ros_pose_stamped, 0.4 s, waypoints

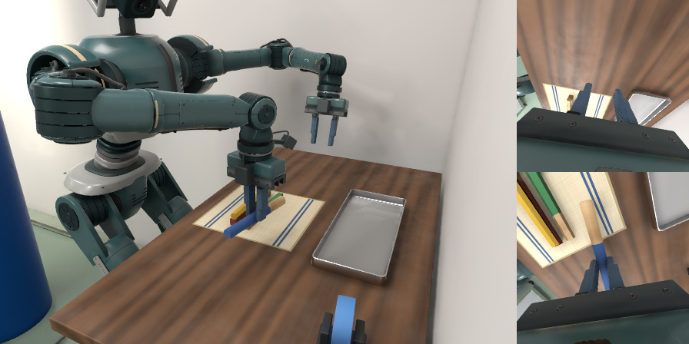R 460 -153 87, 1 -1 -100, 98 -21 1, 17. L 473 244 123, 1 -26 -97, 100 0 1, 40. Base. Camera 757 -745 460, -41 82 -39, 90 44 0
right_pose: {position: {x: 0.4602, y: -0.1526, z: 0.0870}, orientation: {x: 0.778, y: 0.628, z: 0.001, w: 0.005}}
right_gripper: {position: 0.0168}
left_pose: {position: {x: 0.4727, y: 0.2443, z: 0.1231}, orientation: {x: 0.702, y: 0.701, z: -0.089, w: 0.094}}
left_gripper: {position: 0.0397}
base: {forward: 0.0000, left: 0.0000, turn_left: 0.000}

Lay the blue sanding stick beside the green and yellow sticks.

right_pose: {position: {x: 0.4456, y: -0.0271, z: 0.0685}, orientation: {x: 0.715, y: 0.699, z: 0.002, w: 0.002}}
right_gripper: {position: 0.0000}
left_pose: {position: {x: 0.4727, y: 0.2444, z: 0.1228}, orientation: {x: 0.702, y: 0.701, z: -0.089, w: 0.094}}
base: {forward: -0.0001, left: 0.0001, turn_left: 0.000}
